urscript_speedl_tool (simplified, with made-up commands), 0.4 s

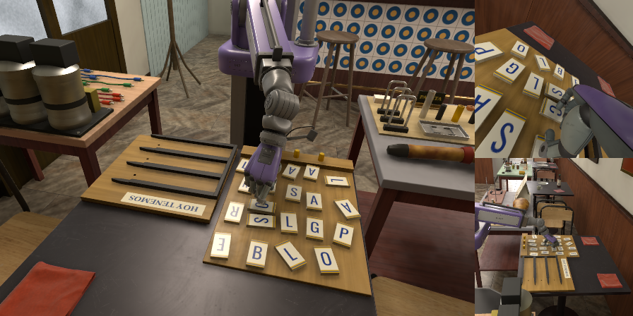R 90 520 585, 3 100 7, -41 8 -91, 22, tips 16 20 106, 16 77 106, 6 36 87, -9 32 78, -18 32 70. Base. Camera 545, 2 57 82, 100 -3 0

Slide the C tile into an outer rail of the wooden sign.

speedl(in_tool([-0.007, 0.055, -0.004, -0.12, -0.02, -0.44]), a=5)
rq_move(195)
set_thumb([0.000, 0.000, 0.000])
set_index([0.000, 0.000, 0.000])
set_middle([0.000, 0.000, 0.000])
set_ring([0.000, 0.000, 0.000])
set_little([0.000, 0.000, 0.000])
set_base([0.000, 0.000, 0.000])
